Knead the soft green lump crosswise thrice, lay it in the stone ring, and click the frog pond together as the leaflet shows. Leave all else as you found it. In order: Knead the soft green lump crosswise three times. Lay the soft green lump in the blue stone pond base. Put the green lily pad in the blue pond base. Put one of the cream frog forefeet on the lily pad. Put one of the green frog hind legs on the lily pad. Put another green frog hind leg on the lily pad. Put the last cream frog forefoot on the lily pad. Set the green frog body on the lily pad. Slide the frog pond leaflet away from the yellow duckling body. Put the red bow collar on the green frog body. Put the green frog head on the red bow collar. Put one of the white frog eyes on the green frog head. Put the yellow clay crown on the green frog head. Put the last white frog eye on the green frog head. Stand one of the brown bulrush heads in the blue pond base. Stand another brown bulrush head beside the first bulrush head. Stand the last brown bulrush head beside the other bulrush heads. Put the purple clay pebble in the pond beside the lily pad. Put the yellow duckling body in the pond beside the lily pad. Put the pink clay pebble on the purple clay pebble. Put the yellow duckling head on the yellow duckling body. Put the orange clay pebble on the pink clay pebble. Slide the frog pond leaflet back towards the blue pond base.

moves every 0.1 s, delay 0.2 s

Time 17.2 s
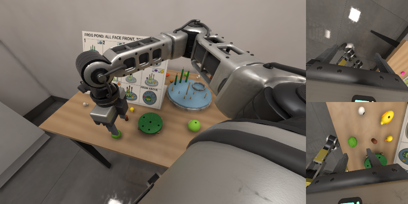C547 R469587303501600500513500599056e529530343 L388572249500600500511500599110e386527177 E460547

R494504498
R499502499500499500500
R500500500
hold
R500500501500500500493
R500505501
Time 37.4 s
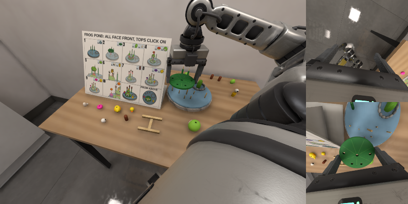C547 R535567347499600500600501509101e599530319 L388572249500600500511500599110e386526177 E460547

R518514517501494499500
R511513511500497499500
R505509505
hold
R500500500
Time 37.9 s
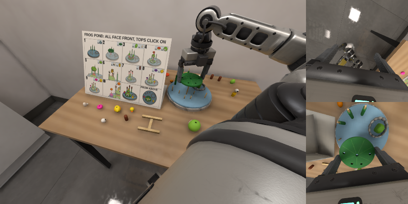C547 R544574355500600500598500518101e602531315 L388572249500600500511500599110e386526177 E460547

hold
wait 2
R500501500500499500500
R500503500
R500505500
R500506500501500501500
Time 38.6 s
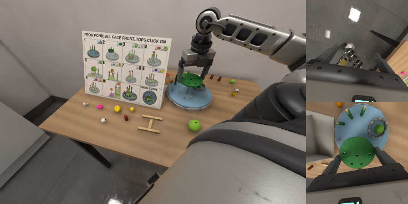C547 R544574355500600500598500519101e603531315 L388572249500600500511500599110e386526177 E460547

R500506500
R500505500500500500500
R500505500
R500506500
R500504500
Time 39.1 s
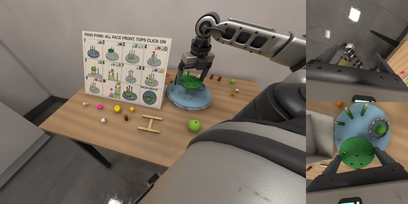C547 R544577355500600501598500519101e603531314 L388572249500600500511500599110e386526177 E460547

hold
hold
R500506500
R500513500
R500517500
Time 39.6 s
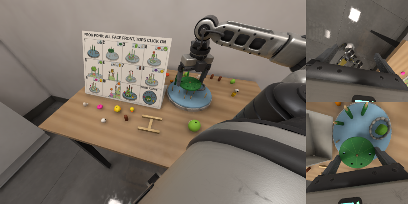C547 R544579355500600501598500519101e603531314 L388572249500600500511500599110e386526177 E460547

R500518500
R500516500
R500514500
R500510500
R500508500
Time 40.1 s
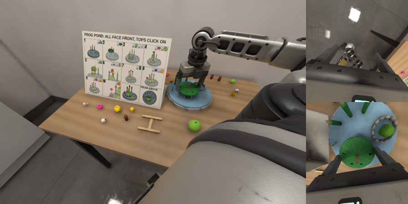C547 R544587355500600501598500519101e603531314 L388572249500600500511500599110e386526177 E460547

R500508500
R500509500
R500508500
R500507500
R500506500
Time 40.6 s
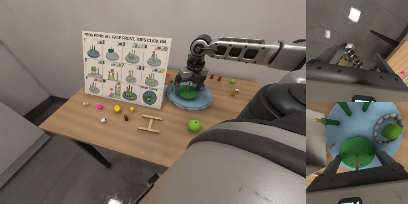C547 R544592355500600501598500519101e603531314 L388572249500600500511500599110e386526177 E460547

R500504500
hold
hold
R500501500500500500514
R500501500500500500507
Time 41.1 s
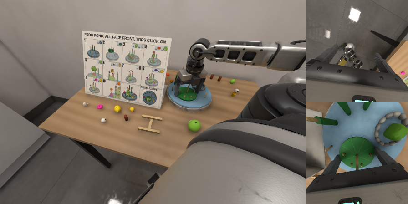C547 R544595355500600501598500519101e603531314 L388572249500600500511500599110e386526177 E460547

R500499500
R500490500
R500478500
R500464500
R499454500500500500460
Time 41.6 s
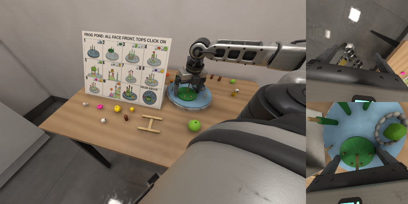C547 R544592355500600501598500519108e603531313 L388572249500600500511500599110e386526177 E460547

R494446499500501500460
R488443498500501500460
R477446497499502500468
R465454496499504499500e469490532
R451473495500506499500e464485533 Le501497500
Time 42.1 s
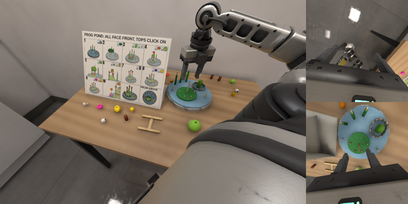C547 R541564355499600501598501518036e598530320 L388572249500600500511500599110e386526177 E460547

R442490494500507500500e458484532
R439498494500508500500
R438502493500508500500
R438508493500507501500
R440514493500507501500
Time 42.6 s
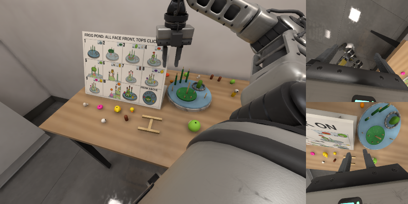C547 R512555352501600501600499506036e575523337 L388572249500600500511500599110e386526177 E460547

R441519494500507501500
R442522494500507501500e450499510
R442523494500507501500
R442522495500507501500
R442523494500507501500
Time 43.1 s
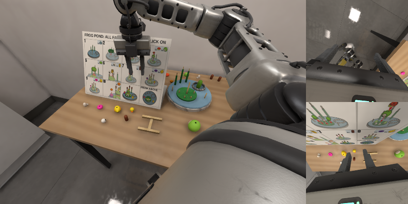C547 R479563348500600500600500492036e547522344 L388572249500600500511500599110e386526177 E460547

R442523494501507501500
R442523494501507501500
R442523495500507501500
R443523495500507501500
R444523495501506501500
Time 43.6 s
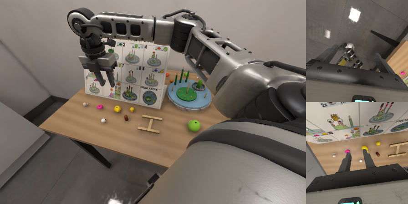C547 R448575344500600500598500478036e516526339 L388572249500600500511500599110e386526177 E460547

R451521496501505501500
R461519497500504500500
R473515499501503501500
R482512500501502501500
R491507501
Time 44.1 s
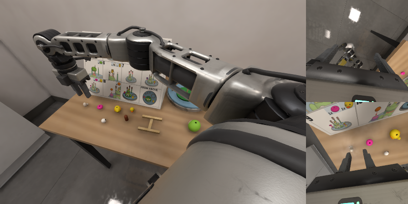C547 R422586341500600500595499468036e490532323 L388572249500600500511500599110e386526177 E460547

hold
hold
R500500501
hold
R500501500500500500494
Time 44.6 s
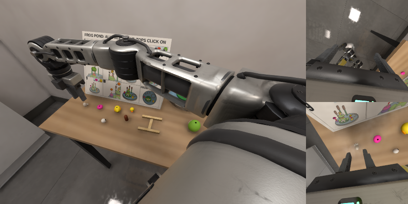C547 R418589342500600500594500467036e487532319 L388572249500600500511500599110e386526177 E460547

R501505501500498500500
R501510503500496500500
R501516503
R501520501500498500500
R500519500500499500500
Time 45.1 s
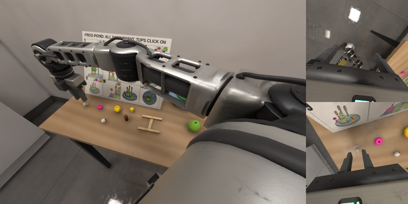C547 R419593342500600500596500470030e487535319 L388572249500600500511500599110e386526177 E460547

R500516500
R500512500
R500508500
hold
R500501500
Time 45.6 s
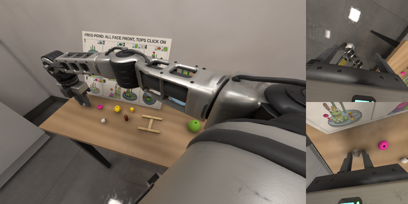C547 R419601342500600500596500471030e486539318 L388572249500600500511500599110e386526177 E460547

R500500501500500500477
hold
hold
hold
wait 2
R500489499
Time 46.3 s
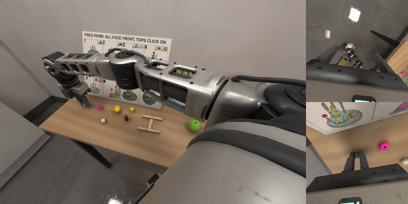C547 R419601343500600500596500471015e486539317 L388572249500600500511500599110e386526177 E460547

R501478499500501500500
R507470496500505500500
R515468491500510500500
R525475486500516500500
R532485481499521500500
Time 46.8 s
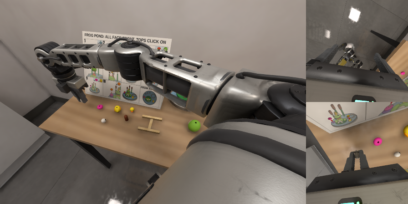C547 R422589341499600501593501464015e492533325 L388572249500600500511500599110e386526177 E460547

R537491479499525499500
R539493479499527499500
R540493481499528500500
R541493483499528500500
R541493485499528499500e534492512
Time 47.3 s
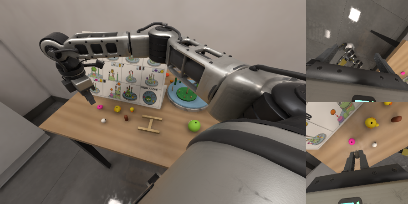C547 R441583330499600501568501426015e513529338 L388572249500600500511500599110e386526177 E460547

R541493487499528499500
R541493489499529499500
R542492491499529500500
R542492494499529500500
R541493496500529499500
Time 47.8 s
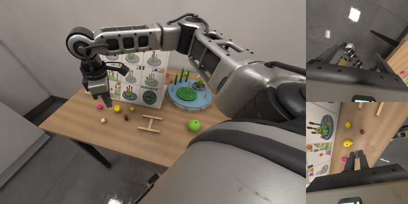C547 R464579323499600500521501402015e533526344 L388571249500600500511500599110e386526177 E460547

R541493498500529499500
R542492500499529499500
R542492503499529500500
R541493505500529500500
R540493507500528499500
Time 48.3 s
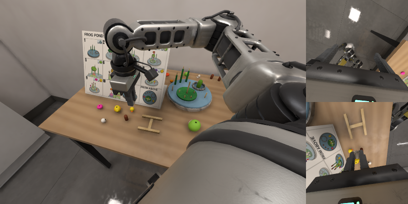C547 R487574323499600500467500406015e556525343 L388571249500600500511500599110e386526177 E460547

R540492510500528499500
R540492512500528499500
R540493514500528499500
R540493516500528499500
R539493518500528500500
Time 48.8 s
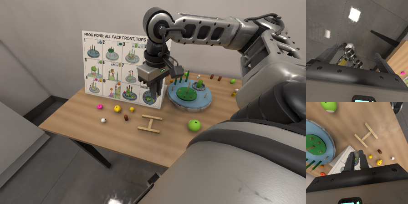C547 R509570328500600500423500436015e580526335 L388571249500600500511500599110e386526177 E460547

R538495520500527500500
R538499522500526499500
R536511522500525499500
R533524522500523500500
R527530519501519500500
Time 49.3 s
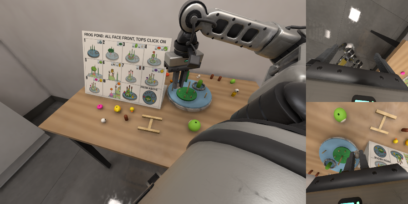C547 R530570339500600500402500482015e598530321 L388571249500600500511500599110e386526177 E460547

R520529515501514499500
R513525510501509499500
R508519506500506500500
R504511503
hold
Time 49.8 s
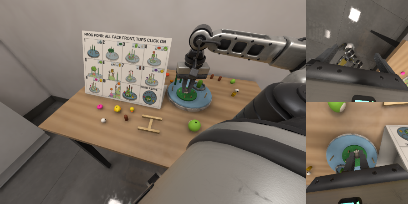C547 R540584347501600500400501507015e603531314 L388571249500600500511500599110e386526177 E460547

hold
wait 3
R499502499
R499504499
R499505500
R499505500
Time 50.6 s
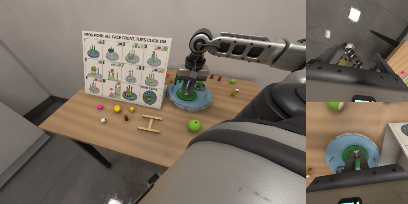C547 R540586347501600500400501508015e603531313 L388571249500600500511500599110e386526177 E460547

R500506500
R500506500
R500505500
R500505500
R500505500
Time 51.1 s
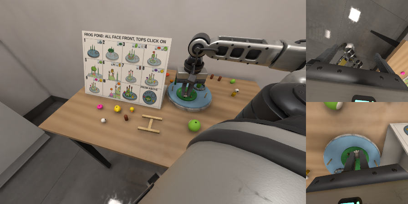C547 R540589347501600500400501507015e603531314 L388571249500600500511500599110e386526177 E460547

R500506500500500501500
R500506500
R500505500
R500503500
hold
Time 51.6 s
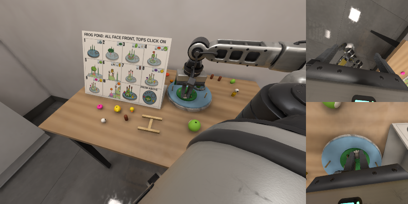C547 R540592347500600500400500508015e603531313 L388571249500600500511500599110e386526177 E460547

R499501500
R499500500
R499499500
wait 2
R499499500501500500514
R499499500501500500507
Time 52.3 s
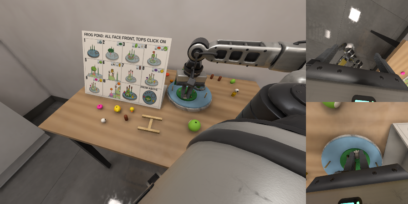C547 R540592347500600500400500508015e603531313 L388571249500600500511500599110e386526177 E460547

hold
hold
R501496500
R501486501
R501475502500502500500
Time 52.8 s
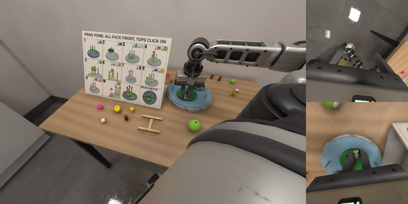C547 R540591347500600501400500508022e604531313 L388571249500600500511500599110e386526177 E460547

R501464506499506500500
R503460512499511500521
R506465522500518500500
R508473529500525500500
R509480533500528500500
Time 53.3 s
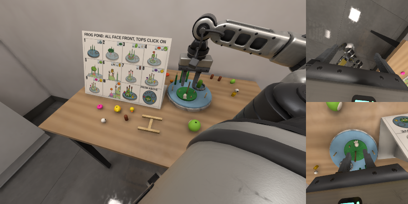C547 R541573352500600500403500524043e602531315 L388571249500600500511500599110e386526177 E460547

R509485535500529500500
R509488536500530500500
R510492536500531499500
R510497536501531499500e487495512
R510502536501530500500e487494512
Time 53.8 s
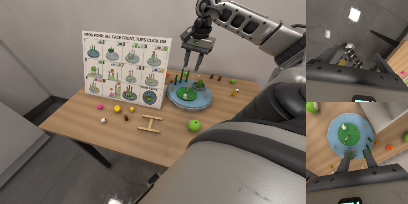C547 R546565371500600499431500573043e596530323 L388571249500600500511500599110e386526177 E460547

R510507536501530500500e487495512 Le501498500
R510513536501530500500e484497512
R509516535501529500500
R509521533501528500500
R508530532500527499500
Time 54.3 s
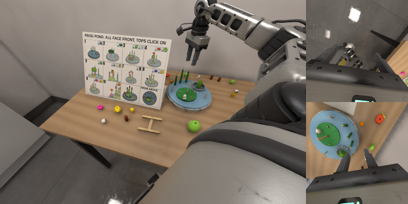C547 R552570391499600500482500598043e588528330 L388572249500600500511500599110e386526177 E460547

R508534529500524499500
R506531524501520500500
R505526518502515500500
R504520513501510500500
R502513508500506500500
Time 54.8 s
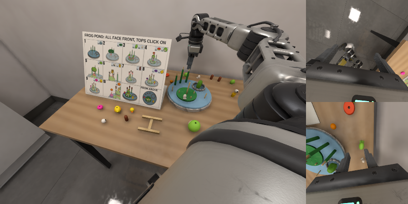C547 R556586405500600500523500597043e577531336 L388572249500600500511500599110e386526177 E460547

R500506504
hold
R500500500501500500500
hold
hold
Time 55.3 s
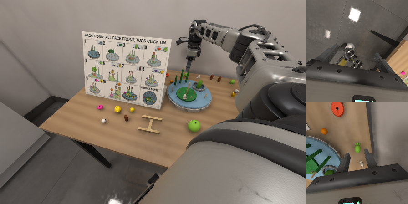C547 R556589407500600500529500596043e575532337 L388572249500600500511500599110e386526177 E460547

R501505501500498500494
R501510501499496499500
R500515501
R500518501500499500500
R501518500
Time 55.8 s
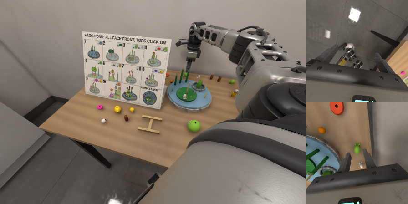C547 R556593407500600500525500597037e573533338 L388572249500600500511500599110e386526177 E460547

R500515500
R500510500
R500507500
hold
hold
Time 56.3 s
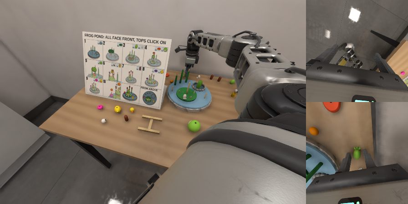C547 R557600408500600500525500597037e573536338 L388572249500600500511500599110e386526177 E460547

R500500500500500500474
hold
hold
hold
hold
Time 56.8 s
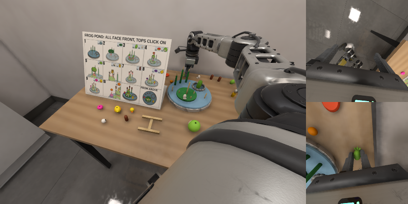C547 R556600408500600500525500597021e573536338 L388572249500600500511500599110e386526177 E460547

hold
R500489500
R500477499500499500500
R501466495500495500500
R502462489500490500500
R503465479500482500500
R504470471500474500500
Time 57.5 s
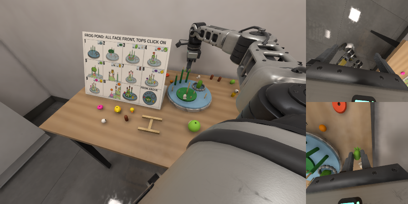C547 R557587405500600500518500598021e577532336 L388572249500600500511500599110e386526177 E460547

R504473469499471500500
R501474469499470500500
R498476469499469500500
R496479469499468500500
R493486469499468500500
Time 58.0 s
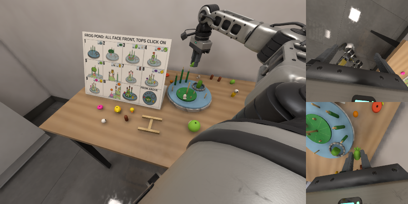C547 R558572389500600501465499594021e592530326 L388572249500600500511500599110e386526177 E460547

R490493470499467500500
R488497470499466500500
R485499471499466501500
R482500473499467501500
R480500475500467500500
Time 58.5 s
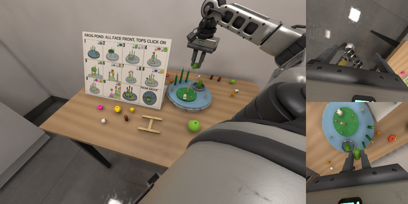C547 R552568372500600501416500555021e598530320 L388572249500600500511500599110e386526177 E460547

R477500475500467500500
R475502476500468500500
R474509479499470500500
R476518483499473500500
R485529489500484500500
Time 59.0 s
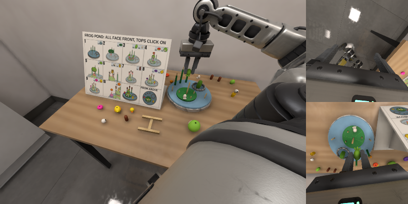C547 R539569359500600501400500496021e598530320 L388572249500600500511500599110e386526177 E460547

R494536496500494501500
R499531499
R501521500
R501511500
hold
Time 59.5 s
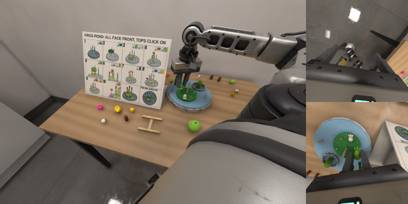C547 R535585356500600500402500481021e598531320 L388572249500600500511500599110e386526177 E460547

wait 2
R500501500
R500503500500501499500
R500505500
R499505500
R500505501
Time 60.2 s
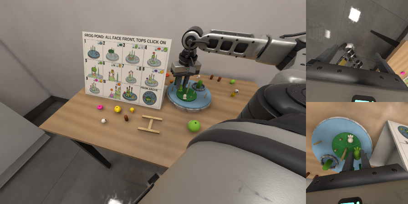C547 R535586356500600500402500482021e598531320 L388572249500600500511500599110e386526177 E460547

R500505501
R500505500
R500505500
R500505500
R500505500
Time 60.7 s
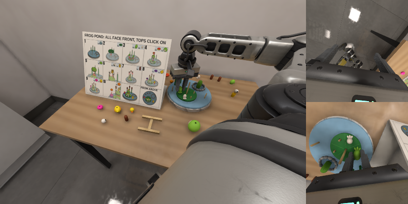C547 R535589356500600500402500482021e598531320 L388572249500600500511500599110e386526177 E460547

R500505500
R500505500
R500504500
hold
R500502500
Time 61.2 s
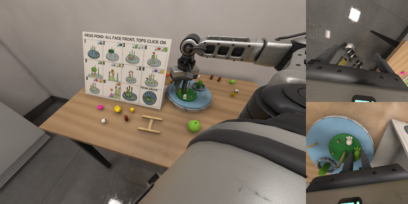C547 R535592357500600500402500482021e598531321 L388572249500600500511500599110e386526177 E460547

R500500500
hold
hold
R500500500500500500515
R500500500500500500507
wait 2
R500494500
